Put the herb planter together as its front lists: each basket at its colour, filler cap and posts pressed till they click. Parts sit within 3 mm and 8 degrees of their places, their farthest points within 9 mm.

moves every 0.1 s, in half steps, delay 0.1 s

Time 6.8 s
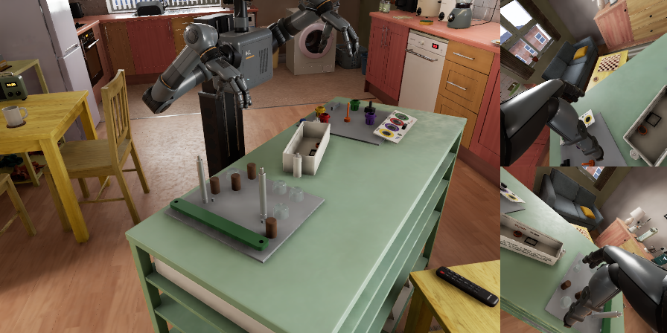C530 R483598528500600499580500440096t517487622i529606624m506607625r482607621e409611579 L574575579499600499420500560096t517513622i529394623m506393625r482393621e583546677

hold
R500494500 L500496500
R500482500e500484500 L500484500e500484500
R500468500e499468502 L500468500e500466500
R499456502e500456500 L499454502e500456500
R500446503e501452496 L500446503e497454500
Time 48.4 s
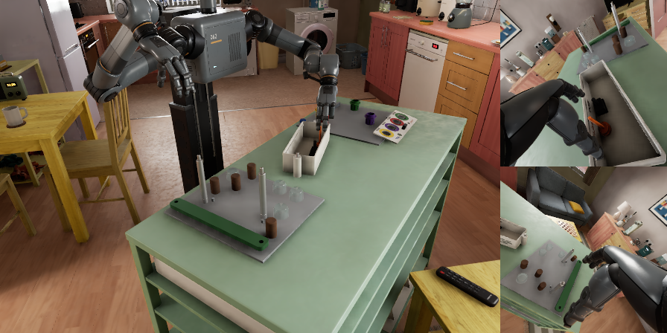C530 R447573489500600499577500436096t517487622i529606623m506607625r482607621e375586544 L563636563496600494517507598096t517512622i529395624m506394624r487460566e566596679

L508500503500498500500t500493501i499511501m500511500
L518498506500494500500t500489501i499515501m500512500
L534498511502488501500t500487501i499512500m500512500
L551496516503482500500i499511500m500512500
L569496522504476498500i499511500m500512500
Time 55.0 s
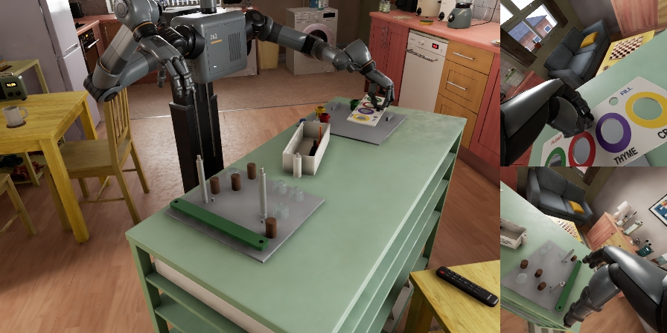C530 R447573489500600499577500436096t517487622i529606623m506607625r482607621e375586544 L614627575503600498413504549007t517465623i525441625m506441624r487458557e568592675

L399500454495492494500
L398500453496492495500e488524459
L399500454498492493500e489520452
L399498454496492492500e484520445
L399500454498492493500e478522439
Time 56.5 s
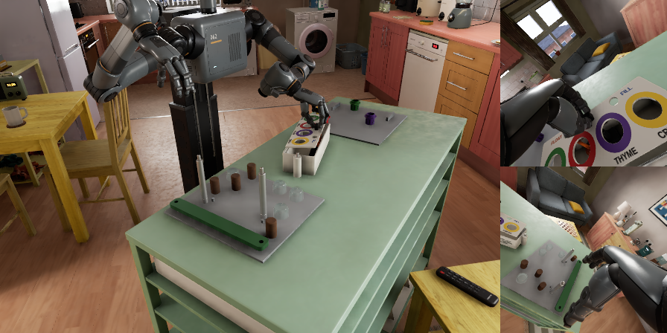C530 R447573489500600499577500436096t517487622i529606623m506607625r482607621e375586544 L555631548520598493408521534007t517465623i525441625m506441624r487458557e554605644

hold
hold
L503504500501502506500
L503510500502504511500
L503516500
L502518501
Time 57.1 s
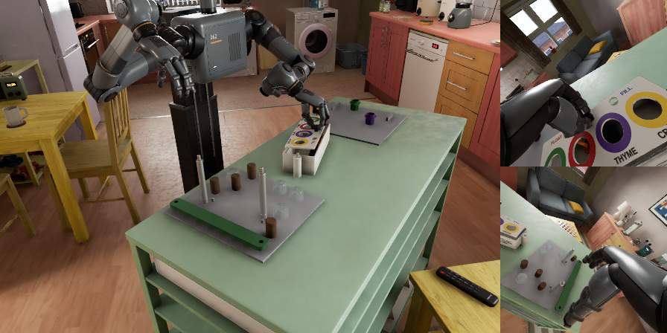C530 R447573489500600499577500436096t517487622i529606623m506607625r482607621e375586544 L556633548515599494408516536007t517465623i525441625m506441624r487458557e554605645

L499518502
L500518500
L500514500i499514494m500511495r500499499
L500508500
hold
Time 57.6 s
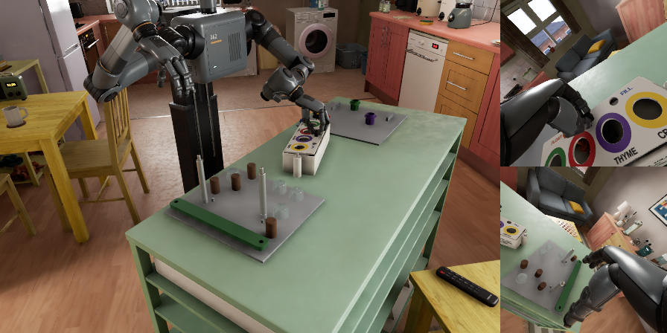C530 R447573489500600499577500436096t517487622i529606623m506607625r482607621e375586544 L556637548515599494408516536007t517465623i525442625m506441624r486457556e553607646

L496500499
L496502499
L498504499502500501500
L500504500502500504500
L500502500501500506500
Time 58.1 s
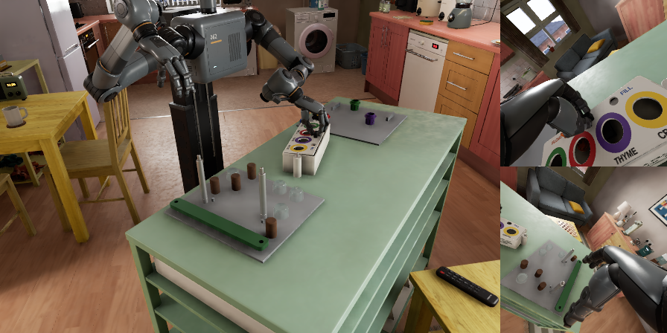C530 R446573489500600499577500436096t517487622i529606623m506607625r482607621e375586544 L555638547514599494408515536007t517465623i525442624m506441624r486457556e553607645

L503504500500500507500
L503506500500500507500
L503508502
L503508502
L502506501
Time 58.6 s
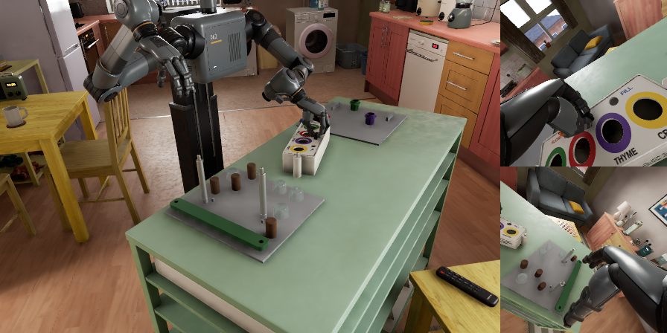C530 R447573489500600499577500436096t517487622i529606623m506607625r482607621e375586544 L556640547509599494407511536007t517465623i525442624m506441624r486457556e553608646

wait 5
Lt503481493i499510496m500508496
L498500499t501493498i500504499m500503499
L498502499t500501500i500499500m500499500
Lt500501500i500499500m500499500
Lt500501500i500498500m500498500
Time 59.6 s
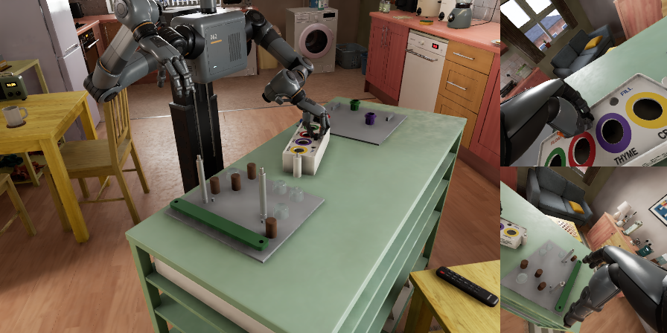C530 R446573489500600499577500436096t517487622i529606623m506607625r482607621e375586544 L556641547510599494407511536011t517468624i525440625m506440624r486457556e553608646

Lt500502500i500498500m500498500
Lt500505500i500495500m500495500r500501502
Lr500502506
Lt500503500r500503506
Lr500502506
L502494501r500501505
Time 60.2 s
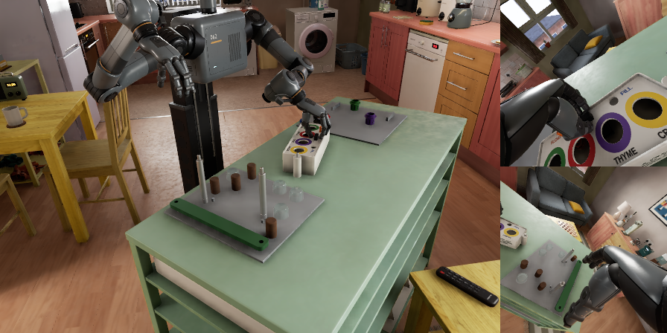C530 R446573489500600499577500436096t517487622i529606623m506607625r482607621e375586544 L556641547509599494407511536021t517472624i525435625m506435624r487460562e553608646

L500486500i500499500m500499500r500500504
L500472507t500506500i501494500m500493500e508490499
L498460516500498500500t500509500i501491500m500491500e512488504
L499460542502496501500
L498470569502494504500
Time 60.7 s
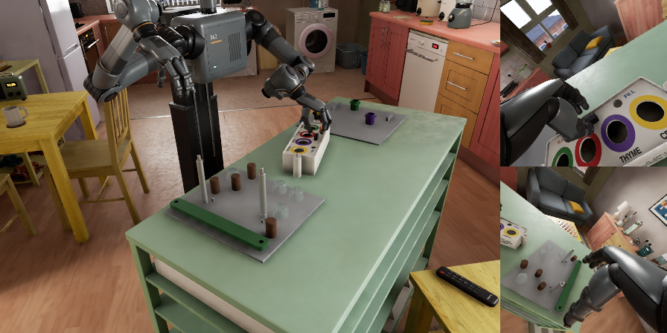C530 R446573489500600500577500436096t517487622i529606623m506607625r482607621e375586544 L555634550509599494407511535034t517479624i526428625m506427624r487460566e555606648

L498482589502492504500
L498490599502492504500
L498496603502492504500e507510580
L498500603503492502500e505506584
L497500600505492504500e498506586
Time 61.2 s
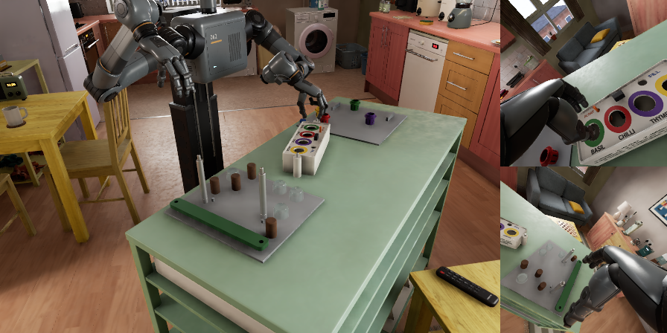C530 R447573489500600500577500436096t517487622i529606623m506607625r482607621e375586544 L555630575506600496405507529039t517481624i526425625m506426624r487460566e557610669

L496500602504490505500e491502588
L498504603504490505500e489496594
L496506602502492504500e477502598
L494510591502494504500e421552586
L496516575502494504500e352600561
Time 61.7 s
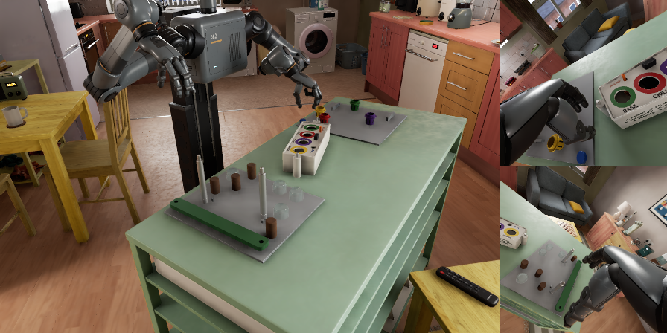C530 R447573490500600500577500436096t517487622i529606623m506607625r482607621e375586544 L553631605502600498402503522039t517481624i526425625m506426624r487460566e548614694

L498526569503492502500e308604539
L498544569504492501500e334558548
L499562562504494501500e382512561
L500564543e416496549
L500556523500498500500e446494532
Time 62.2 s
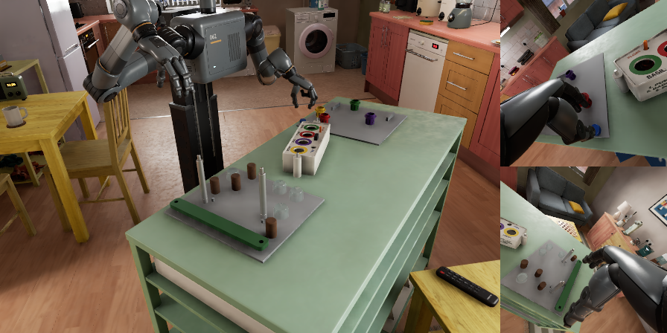C530 R446573489500600500577500436096t517487622i529606623m506607625r482607621e375586544 L553642620500600500401500517039t517481624i526425625m506425624r487460566e510627708

L500542510
L500528503
L500514500
hold
hold
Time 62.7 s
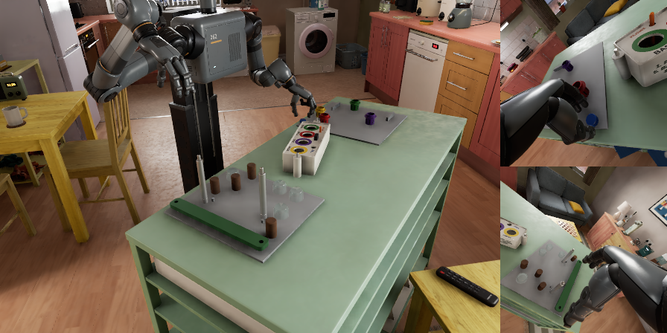C530 R446573489500600500577500436096t517487622i529606623m506607625r482607621e375586544 L553650622500600500401500516039t517481624i526425625m506425624r487460566e506626711

hold
L500500500
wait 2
L500506500
L501512498t500496500i500503500m500503500
L501518498i500502500m500501500
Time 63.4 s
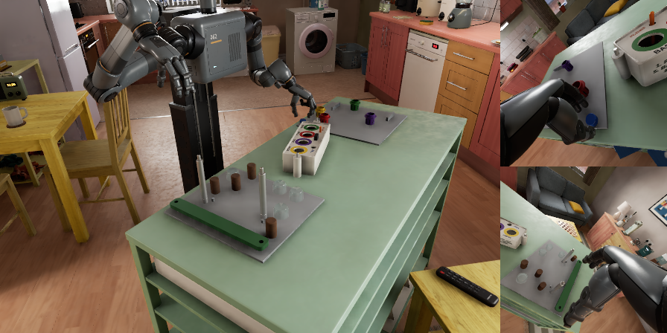C530 R446573489500600499577500436096t517487622i529606623m506607625r482607621e375586544 L553651622500600500401500516039t517481624i526425625m506426624r487460566e506626712

L500522500t501492499i500504499m500503499r500500498
L500520500501500498500t500496500i500504500m500504500r500500501
L500514500t500496500i500505500m500504500r500500501
L500508500m500504500
Lt500497500i500505500m500504500
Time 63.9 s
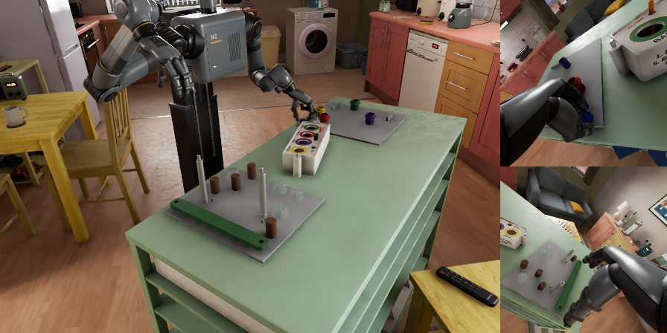C530 R446573489500600499577500436096t517487622i529606623m506607625r482607621e375586544 L553656622501600500401501516026t517474623i525432625m506431624r487460567e505626712

L500500500t500497500i500505500m500504500
Lt500497500i500505500m500504500
Lt500501500i500499500m500504500
Li500499500m500504500
Lt501495499i500504499m500501500r500500499
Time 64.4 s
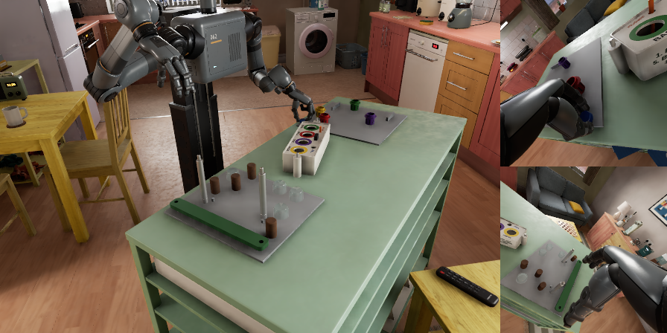C530 R446573489500600499577500436096t517487622i529606623m506607625r482607621e375586544 L553656622501600500401501516022t517474624i525434625m506436625r487460567e505626712

Lt501489498i499507499m500501499r500500497
L500498500t500492498i500505499m500500499
L500490500t500492498m500502499r500500497
L500478500t501492498i500505498m500503498r500500497
L500460497500502500500t501491498m500504498r500500497
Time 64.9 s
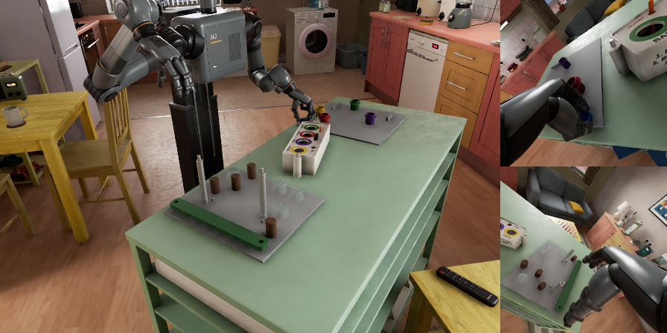C530 R447573489500600499577500436096t517487622i529606623m506607625r482607621e375586544 L553655622501600500401501516020t516472623i525436625m506435624r487460563e506626712

L502442491501506498500r500500497
L500428477503514500500t502491498i500506499r500500497
L499420462503522500500m500503499e526526435
L498432449504530498500r500499498e511532418
L497450440505534496500e501530416
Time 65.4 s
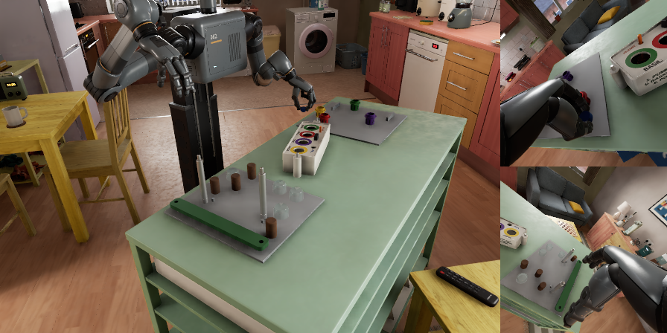C530 R447573490500600499577500436096t517487622i529606623m506607625r482607621e375586544 L553637616502600501404501529019t517472623i525436625m506436624r487460559e511631698

L498466439505536496500e496524422
L498476439502538497500t501490498r500499499e507514438
L497486440502538497500e524504455
L497492440502536497500m500504499r500499499
L497498440504536498500t501489497i499507498r500499499
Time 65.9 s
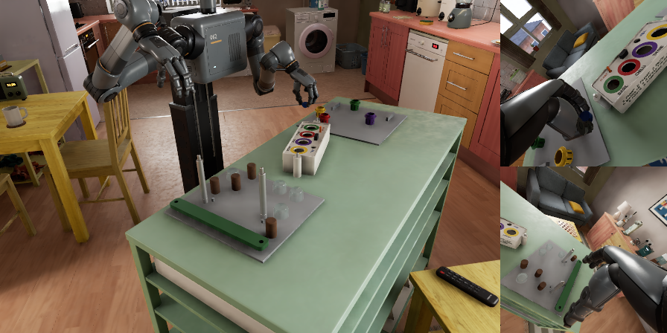C530 R446573489500600499577500436096t517487622i529606623m506607625r482607621e375586544 L552630599506600505420502560019t517472623i525436625m506436624r487458557e515635682

L497500440504536498500t502488497m500505499
L497498440502536497500
L497498440502538497500t502488497m500505498
L497500440501538496500i499508498
L497500440501536496500e544484478
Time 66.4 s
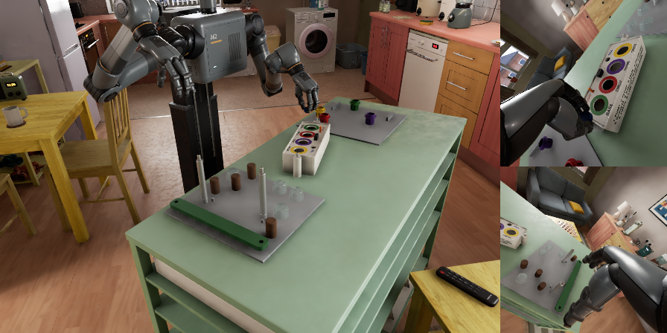C530 R446573489500600499577500436096t517487622i529606623m506607625r482607621e375586544 L552629583511599506446501584019t517471623i525436625m506436624r486457557e524632673

L497500440500536497500e547480478
L499500442500536497500
L499500442501536496500
L496500442501536496500
L496500442498536496500
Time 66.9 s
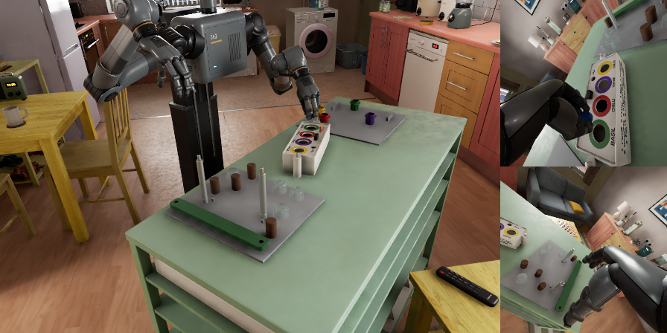C530 R447573489500600499577500436096t517487622i529606623m506607625r482607621e375586544 L551629566516599502478501598019t517471623i525436625m506436624r486457557e535627664

L499500442498538496500
L500502443498538496500
L499504442498536496500
L498506443499536494500
L498508443499536494500
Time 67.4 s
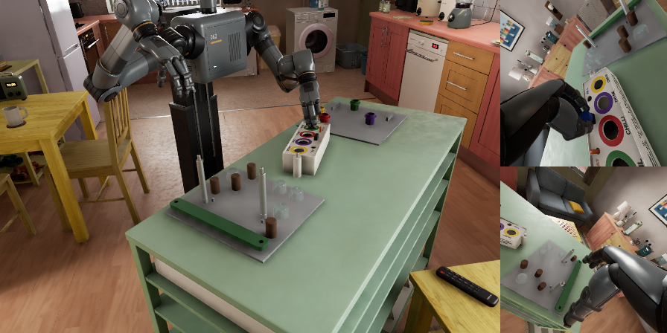C530 R447573489500600499577500436096t517487622i529606623m506607625r482607621e375586544 L551630549520598495514502599019t517471623i525436625m506436624r486457557e542621654

L498512443498536496500
L498518446498534496500
L499526454500528497500
L498532466500522497500
L500530480500514497500
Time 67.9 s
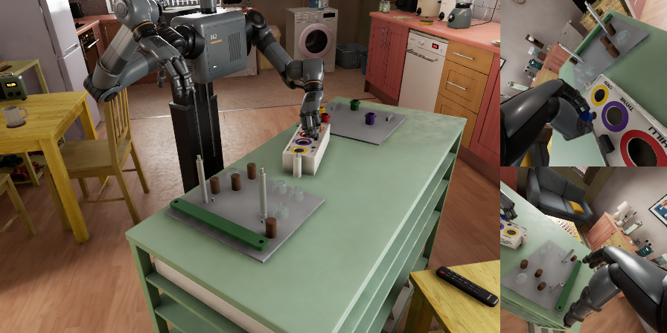C530 R447573489500600499577500436096t517487622i529606623m506607625r482607621e375586544 L550635535521597489543501590019t517471623i525436625m506436624r486457557e545614645

L500522493
L498512499
hold
hold
hold
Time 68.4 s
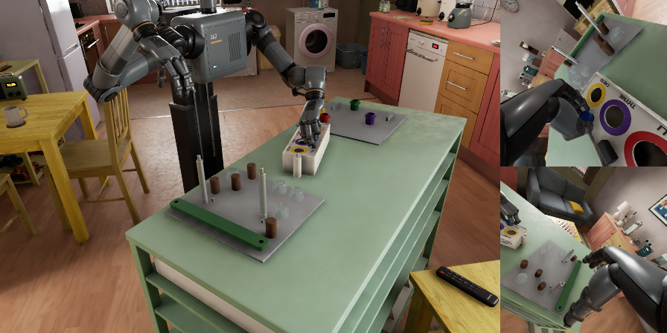C530 R447573489500600499577500436096t517487622i529606623m506607625r482607621e375586544 L550639533522597488547500588019t517471623i525436625m506436624r486457557e544615644

hold
L501502498498500503500
L501504498497498508500
L500506500498498506500
L500504500
L497502500
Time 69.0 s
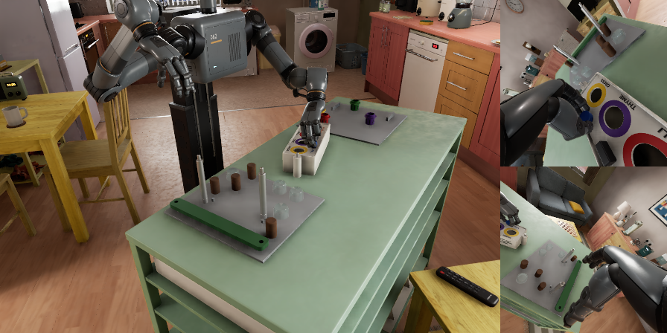C530 R447573489500600499577500436096t517487622i529606623m506607625r482607621e375586544 L550640533518597487546504589019t517471623i525436625m506436624r486457557e544615645

hold
L499500502
L500502500502500504500
L503502500508502513500
L507502498512502521500
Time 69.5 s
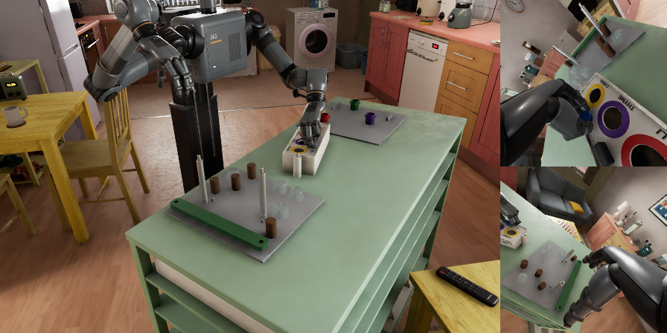C530 R446573490500600499577500436096t517487622i529606623m506607625r482607621e375586544 L550641533514598489546503589019t517471623i525436625m506436624r486457557e544615644

L508504496515502526500e513472472
L508502496515502526500e522464474
L507500498510500517500e516474485
L504500498
hold
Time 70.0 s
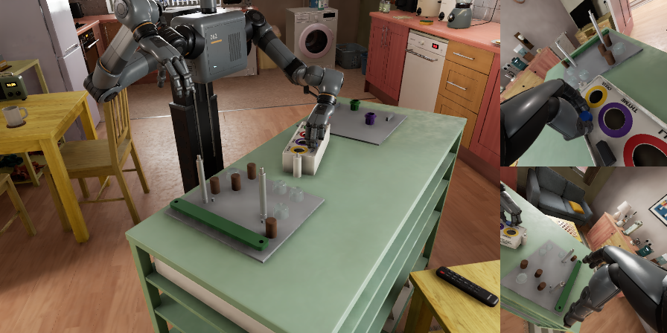C530 R447573489500600499577500436096t517487622i529606623m506607625r482607621e374586544 L551641532497600499547503588018t517471623i525436625m506436624r486457557e547608638

hold
hold
hold
hold
hold
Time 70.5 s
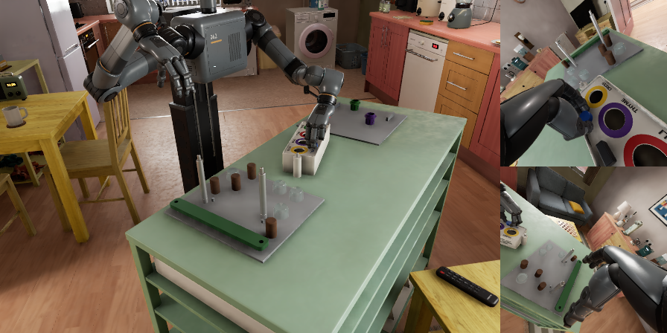C530 R447573489500600499577500436096t517487622i529606623m506607625r482607621e374586544 L551641532497600498547503588018t517471623i525436625m506436624r486457557e547608638

Lt500494499i500504499m500502500
L500502500t500501500i500501500m500501500
Li500499500m500499500
Lt500501500i500498500m500498500
Lt500501500i500497500m500497500
Lt500503500i500497500m500497500
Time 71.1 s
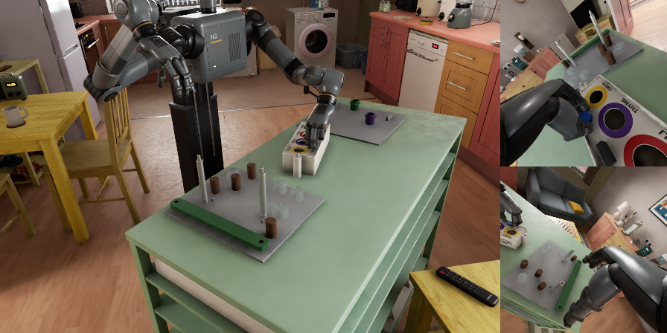C530 R446573489500600499577500436096t517487622i529606623m506607625r482607621e374586544 L551641532497600498547503588023t516473624i525434625m506433624r486457557e547608638

Lt500506500i501494500m500495500r500501504
Li500496500m500497500r500501505
Lt501505500m500498500r500501505
L502494501t501504500r500501505
L502482501r500501505
L499474492t500499500r500501504
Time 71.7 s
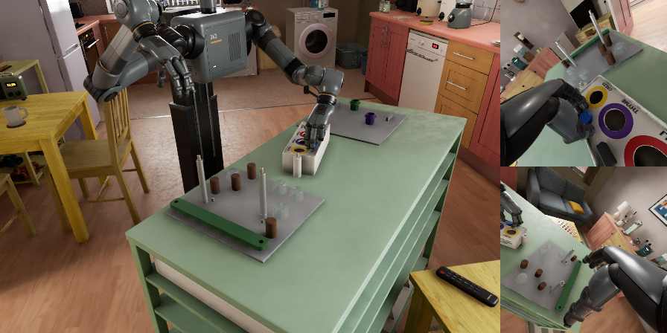C530 R446573489500600499577500436096t517487622i529606623m506607625r482607621e374586544 L551640532497600499547503588033t517480623i526429625m506430624r487459563e548608638

L492476477501500498500
L488486469501500496500t499497500e509470474
L490500470501500496500e511472478
L496510479502500497500
L496512492
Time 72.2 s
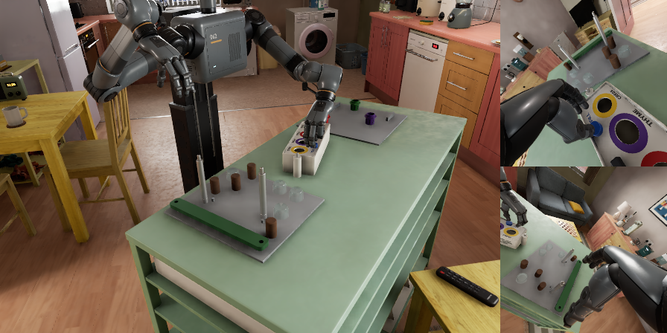C530 R446573489500600500577500436096t517487622i529606623m506607625r482607621e375586544 L549637526499600500547500588031t517477623i526429625m506430624r487460566e549602632

L500514500
L500518503e504502505
L499526502e507498508
L502532501e506500509
L504536501t502500501e501506508
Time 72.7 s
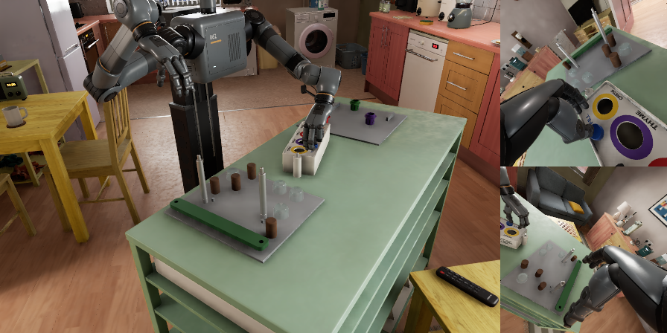C530 R446572490500600499577500436096t517487622i529606623m506607625r482607621e375586544 L548639525501600500547500588031t516477623i526429625m506430624r487460566e550600632

Le498510509
hold
Lt502500501
L503536502t502500501
L503536502498500503500t502500501
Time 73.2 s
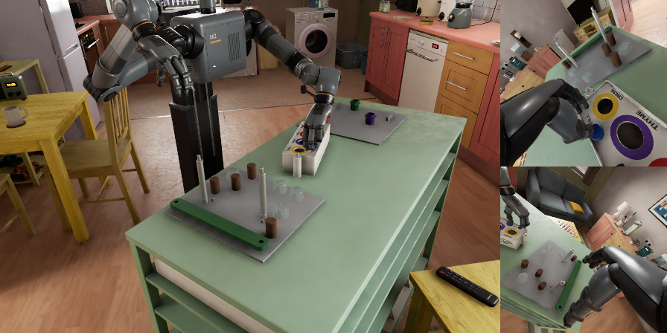C530 R446572490500600499577500436096t517487622i529606623m506607625r482607621e375586544 L548639525501600500547499588031t516477623i526429625m506430624r487460566e550600632

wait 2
L502528501t503500501
L502520501
L502508501t503500501
L502496501
L502486501
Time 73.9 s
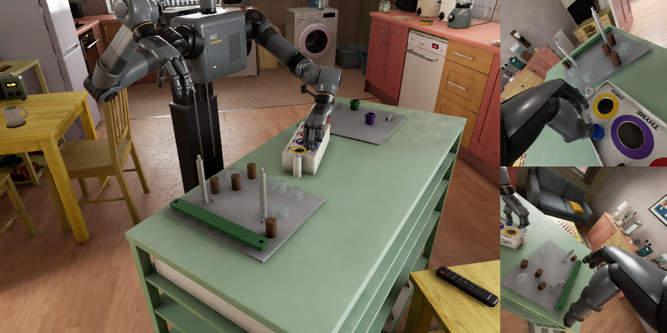C530 R447573489500600500577500436096t517487622i529606623m506607625r482607621e375586544 L549638525500600501547499588031t518477624i526429625m506430624r487460566e551600632

L500482503t500499500
L500486503t498500499
hold
hold
hold
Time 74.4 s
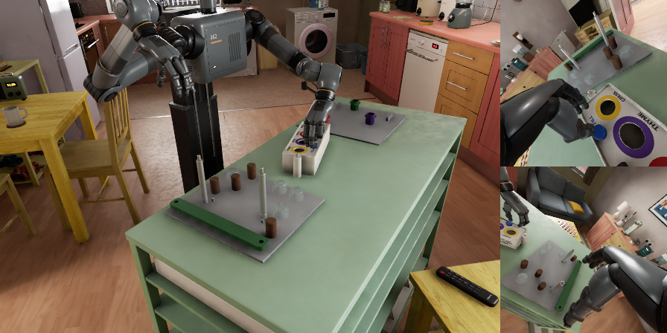C530 R446573489500600499577500436096t517487622i529606623m506607625r482607621e375586544 L549636525500600500547500588031t517477623i526429625m506430624r487460566e551600633

hold
hold
L500492503t500502500i500497499m500497500
L502484507t500508500i501492499m500491500
L508478523t500509500i501491500m500491500
L513478542
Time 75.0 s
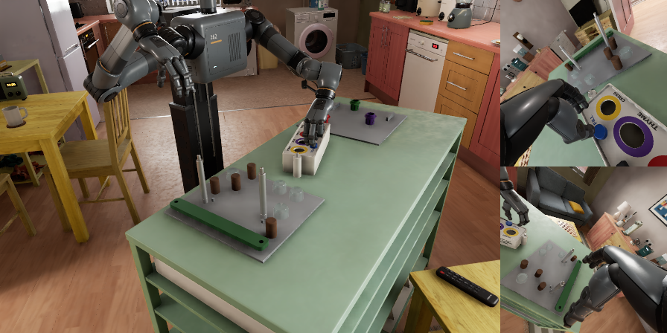C530 R446573489500600499577500436096t517487622i529606623m506607625r482607621e375586544 L549633526500600500547500588041t517481623i526424624m506424625r487460566e553600635

L521480566
L523486582
L528490593
L527496598
L528498599502502501500
